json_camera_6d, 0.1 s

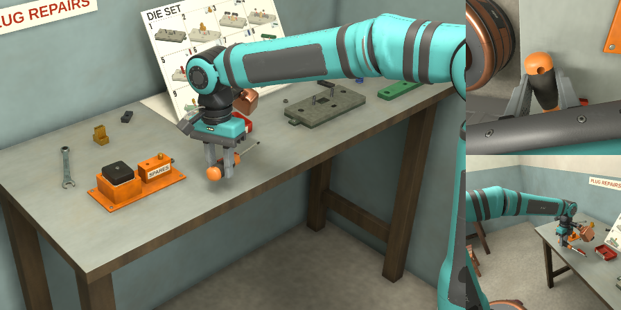R -26 31 1347, 6 89 46, -84 -20 50, 32. Base. Camera 801, 0 -84 -54
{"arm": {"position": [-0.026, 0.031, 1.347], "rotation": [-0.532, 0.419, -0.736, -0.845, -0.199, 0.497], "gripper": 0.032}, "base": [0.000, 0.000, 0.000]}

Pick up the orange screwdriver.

{"arm": {"position": [-0.042, 0.029, 1.306], "rotation": [-0.380, 0.386, -0.841, -0.917, -0.038, 0.397], "gripper": 0.028}, "base": [0.000, 0.000, 0.000]}
